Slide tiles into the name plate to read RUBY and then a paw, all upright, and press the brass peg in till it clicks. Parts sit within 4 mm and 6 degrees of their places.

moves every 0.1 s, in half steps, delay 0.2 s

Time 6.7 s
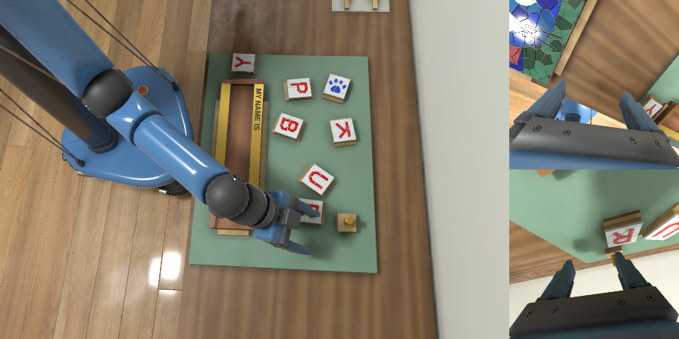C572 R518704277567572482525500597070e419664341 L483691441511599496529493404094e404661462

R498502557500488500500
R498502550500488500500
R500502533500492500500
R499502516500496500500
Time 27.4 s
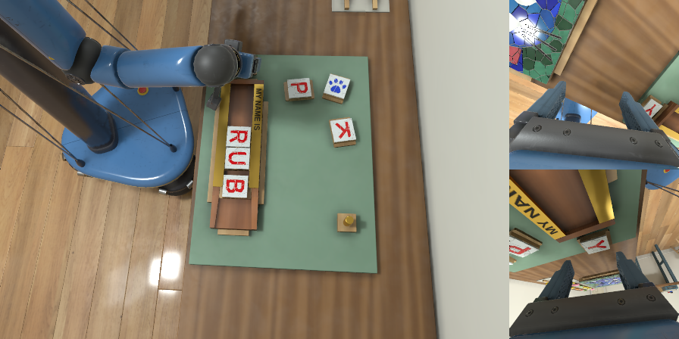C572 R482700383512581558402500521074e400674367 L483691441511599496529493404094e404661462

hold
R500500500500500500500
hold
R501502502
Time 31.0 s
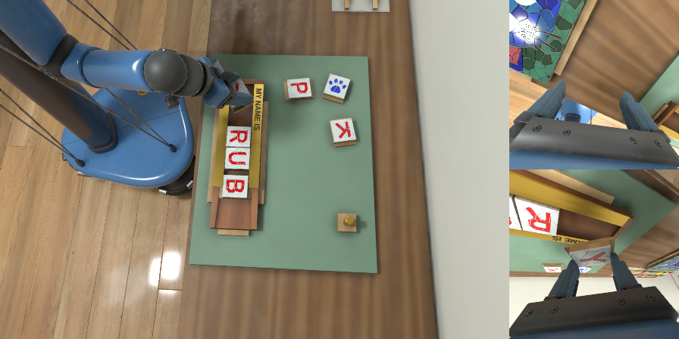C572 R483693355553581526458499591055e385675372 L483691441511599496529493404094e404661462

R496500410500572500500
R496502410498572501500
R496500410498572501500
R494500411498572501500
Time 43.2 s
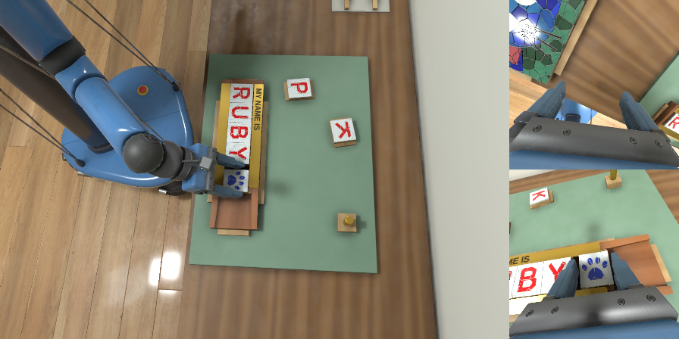C572 R480709309573568495494499400058e386675372 L483691441511599496529493404094e404661462

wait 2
R500480500
R499464493
R498468461
R496484430
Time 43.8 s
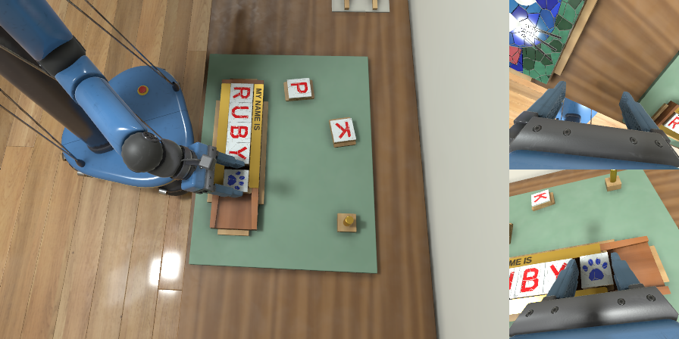C572 R480706308573568495494499400058e386675372 L483691441511599496529493404094e404661462

R496500420
R495510425
R496520452
R498526484
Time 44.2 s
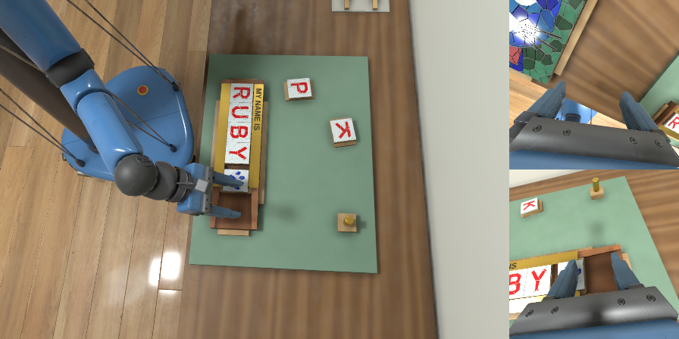C572 R480704294573568495494500400058e392675364 L483691441511599496529493404094e404661462

R500518513
R500508530
R500502533
R502500526
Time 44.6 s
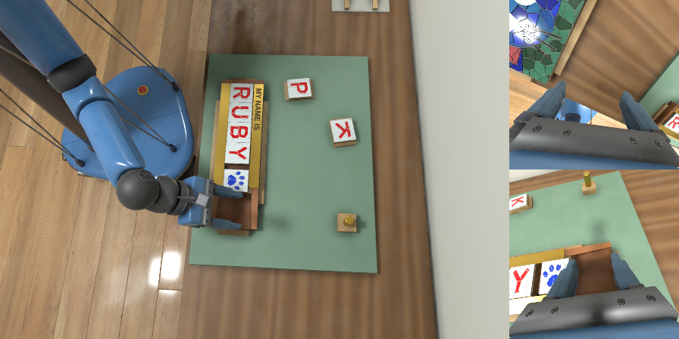C572 R479709292573568495494500400058e393674361 L483691441511599496529493404094e404661462

R501500514
hold
hold
hold
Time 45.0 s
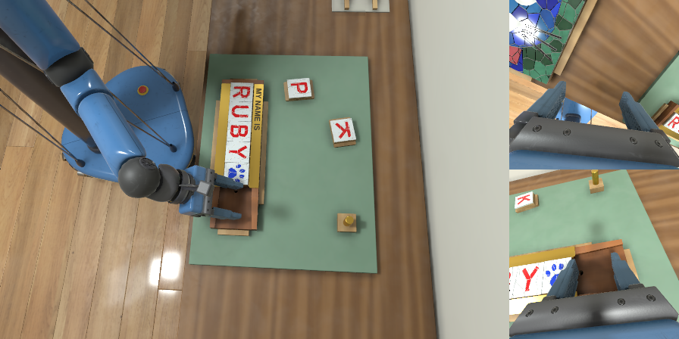C572 R480709296573568495494499400058e391675365 L483691441511599496529493404094e404661462

R500482500
R506464498500500500482
R538458491
R575462483500500497500
R606474476499500496500
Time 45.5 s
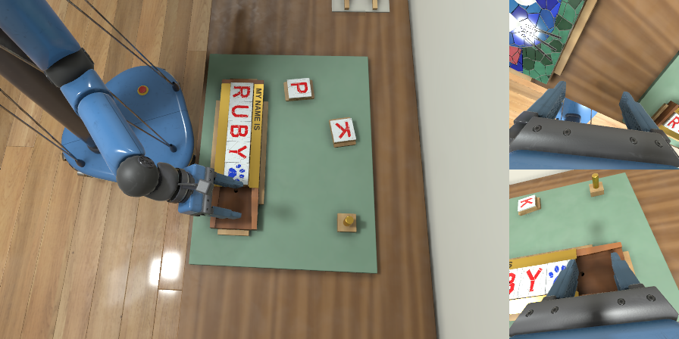C572 R480705296573568495494499400058e392675364 L483691441511599496529493404094e404661462

R622486474499500496500
R629490474501500494500
R629492474501502494500
R627498475499502496500
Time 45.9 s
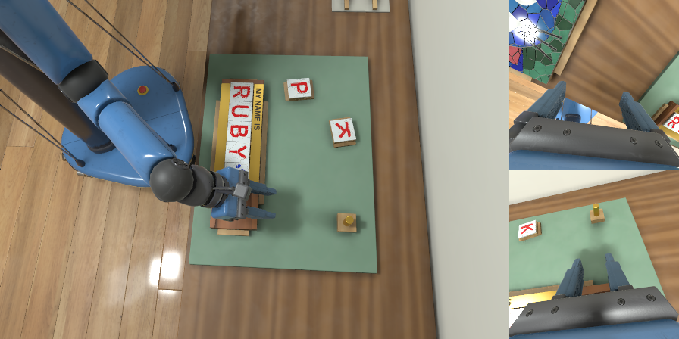C572 R502699291574567495494499400040e404672352 L483691441511599496529493404094e404661462

R617506478499500496500
R589510482499500496500
R556510487
R525506493
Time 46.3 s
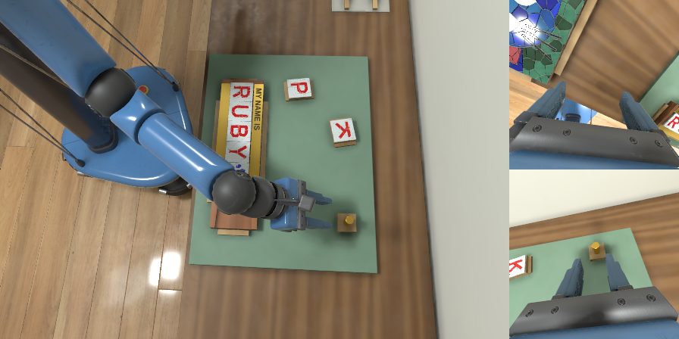C572 R530699286576564495494500400040e423662340 L483691441511599496529493404094e404661462

hold
hold
hold
R513512500
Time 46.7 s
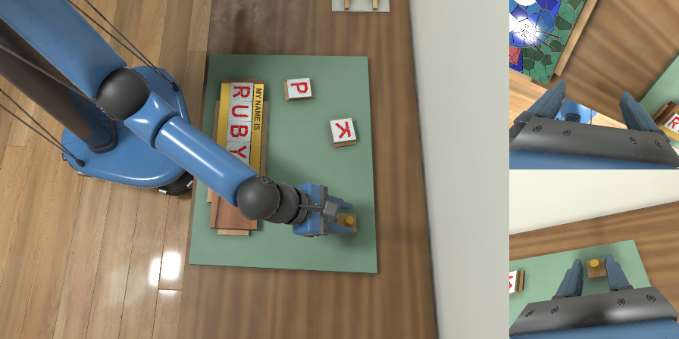C572 R537701284577564495494500400040e430657337 L483691441511599496529493404094e404661462

R523524500500500497460
R518522501
R507518499500500500500
R502508499
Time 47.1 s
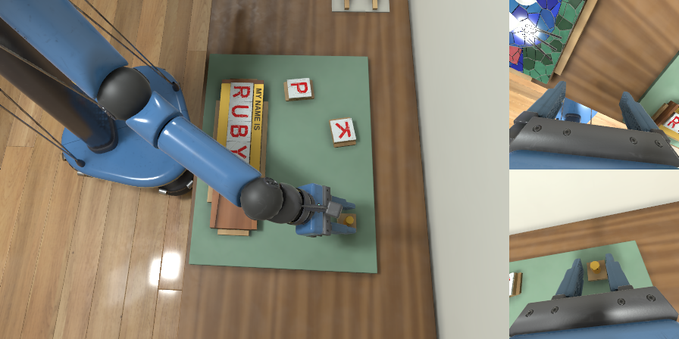C572 R540703284578563495494500400040e432655336 L483691441511599496529493404094e404661462

hold
hold
hold
hold
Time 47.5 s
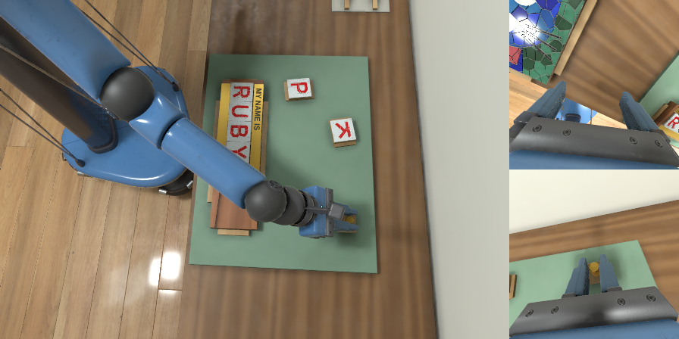C572 R541705284578563495494500400017e433654335 L483691441511599496529493404094e404661462

hold
R499490498
R499480498
R499470498
R493466501
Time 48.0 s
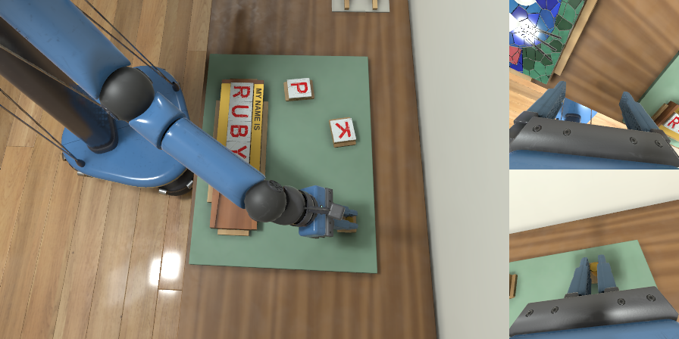C572 R541705284578563495494500400016e433654335 L483691441511599496529493404094e404661462

R467462510
R437462521
R409474530
R391486536
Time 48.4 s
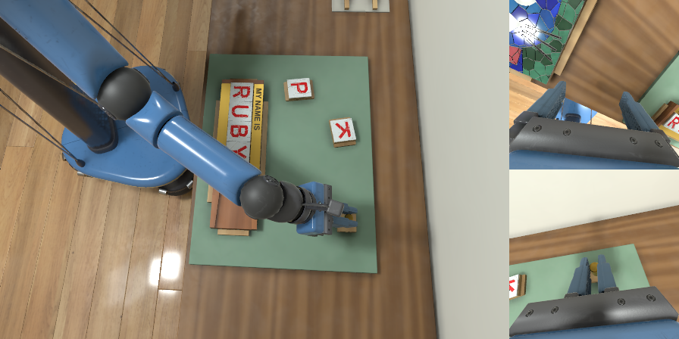C572 R538698284578563495493500400016e429657337 L483691441511599496529493404094e404661462

R385494538
R384500536
R387504537
R387506537
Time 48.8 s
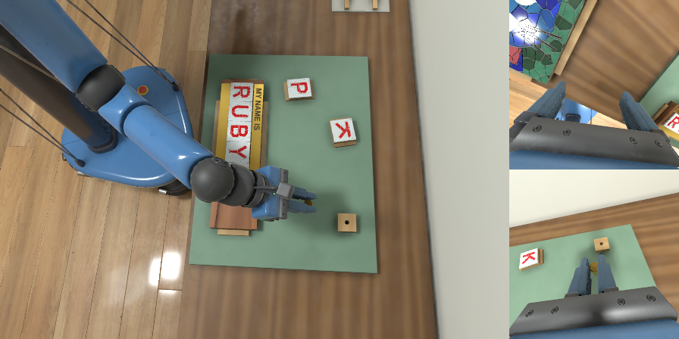C572 R515694292578563494493500400016e411669348 L483691441511599496529493404094e404661462

R391516536
R403528532
R429530522
R455524514
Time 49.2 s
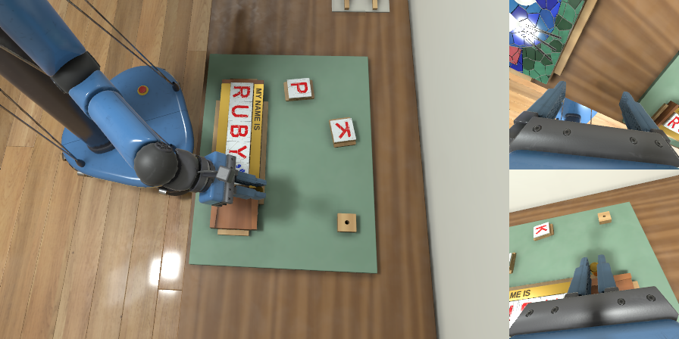C572 R490696300578563495493500400016e394675363 L483691441511599496529493404094e404661462

R481514507
hold
hold
hold
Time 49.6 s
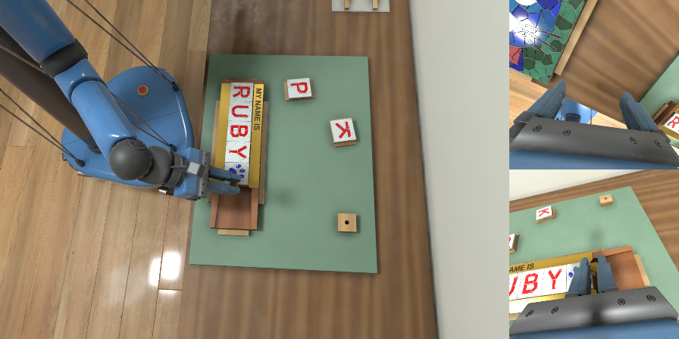C572 R479700303578563495494500400016e387675370 L483691441511599496529493404094e404661462

R497504500
R497510500
R498512501
R500512500
